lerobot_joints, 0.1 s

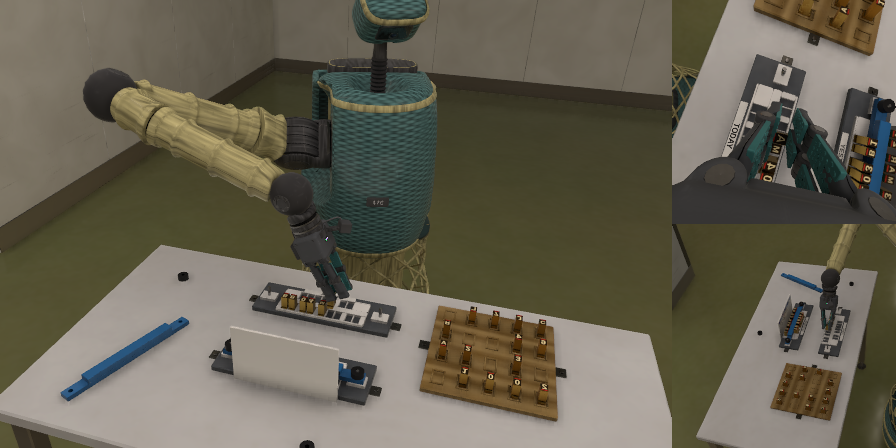R joints 133 53 51 129 113 48 -11, 592 -124 969, 13 41 -90, 96 -29 1, 18. Torso joints 543. Base. Camera 1622 -180 1703, -87 4 -49, 3 100 2
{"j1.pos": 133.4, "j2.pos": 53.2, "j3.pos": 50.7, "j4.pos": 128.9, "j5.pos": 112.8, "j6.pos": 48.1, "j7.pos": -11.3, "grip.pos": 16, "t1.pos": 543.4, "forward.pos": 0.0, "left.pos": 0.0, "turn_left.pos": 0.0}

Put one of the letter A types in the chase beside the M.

{"j1.pos": 132.8, "j2.pos": 53.2, "j3.pos": 50.2, "j4.pos": 129.1, "j5.pos": 111.8, "j6.pos": 47.5, "j7.pos": -11.1, "grip.pos": 0, "t1.pos": 543.5, "forward.pos": 0.1, "left.pos": 0.0, "turn_left.pos": 0.0}
